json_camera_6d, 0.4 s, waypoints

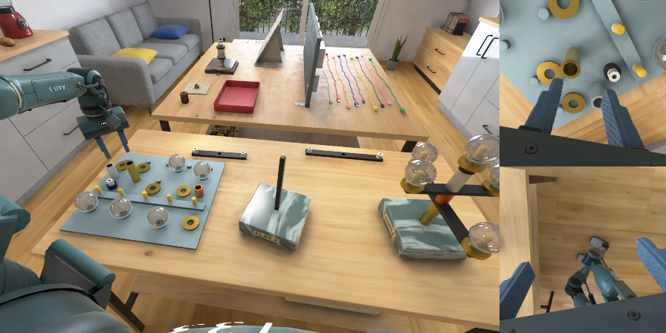R 530 174 124, 0 75 66, 18 65 -74, 110. L -392 -47 718, 0 74 67, -82 39 -43, 42. Base. Head 28 42. Camera 583, 0 -74 -67
{"right": {"position": [0.530, 0.174, 0.124], "rotation": [0.984, -0.119, 0.136, 0.181, 0.649, -0.739], "gripper": 0.110}, "left": {"position": [-0.392, -0.047, 0.718], "rotation": [0.576, 0.546, -0.608, -0.817, 0.386, -0.427], "gripper": 0.042}, "base": [0.000, 0.000, 0.000], "head": [0.487, 0.735]}

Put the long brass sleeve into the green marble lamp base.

{"right": {"position": [0.529, 0.174, 0.124], "rotation": [0.984, -0.120, 0.135, 0.181, 0.649, -0.739], "gripper": 0.110}, "left": {"position": [-0.393, -0.047, 0.718], "rotation": [0.576, 0.546, -0.608, -0.817, 0.388, -0.426], "gripper": 0.042}, "base": [0.004, -0.004, -0.005], "head": [0.487, 0.734]}
